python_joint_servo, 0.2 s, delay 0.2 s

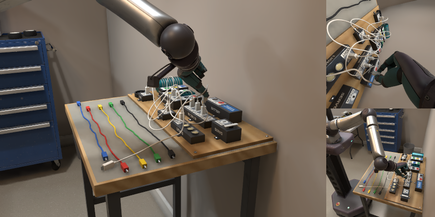R joints -6 73 -54 76 -66 -82 4, 693 -117 934, 66 -4 -75, 7 100 1, 0, tips 16 36 124, 16 56 126, 7 45 63, -10 43 55, -22 42 51. Torso joints 752. Base. Camera 265 -842 1190, 36 87 -34, 92 -39 -2
arm.servo_j([-0.104, 1.276, -0.937, 1.333, -1.151, -1.438, 0.076])
arm.gripper.move(0.000)
arm.move_thumb(0.016, 0.036, 0.124)
arm.move_index(0.016, 0.056, 0.126)
arm.move_middle(0.007, 0.045, 0.063)
arm.move_ring(-0.010, 0.043, 0.055)
arm.move_little(-0.022, 0.042, 0.051)
torso.move(0.752)
base.move(0.000, 0.000, 0.000)

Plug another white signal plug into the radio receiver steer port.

arm.servo_j([-0.038, 1.392, -0.882, 1.203, -1.061, -1.423, -0.048])
arm.move_thumb(0.017, 0.056, 0.117)
arm.move_index(0.020, 0.035, 0.117)
arm.move_ring(-0.010, 0.043, 0.056)
arm.move_little(-0.022, 0.041, 0.051)
